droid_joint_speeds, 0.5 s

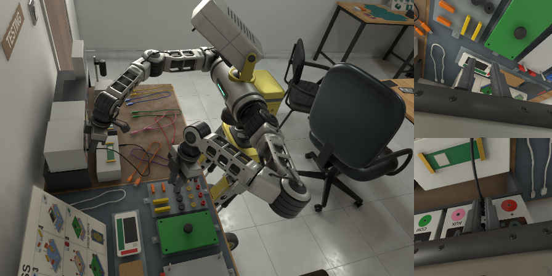R joints 93 -6 -96 49 -100 78 -122, 595 45 132, 32 -2 -95, 2 100 -2, 9. L joints 117 78 -104 134 -91 90 -111, 354 299 185, 25 6 -97, -25 97 0, 26. Torso joints 371. Base. Camera 523 796 902, -32 -65 -69, -94 30 15

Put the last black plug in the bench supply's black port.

[0.00, 0.00, 0.00, 0.00, 0.00, 0.00, 0.00, 0.81, 0.00, 0.00, 0.00, 0.00, 0.00, 0.00, 0.00, 0.76, 0.000, 0.000, 0.000, 0.000]
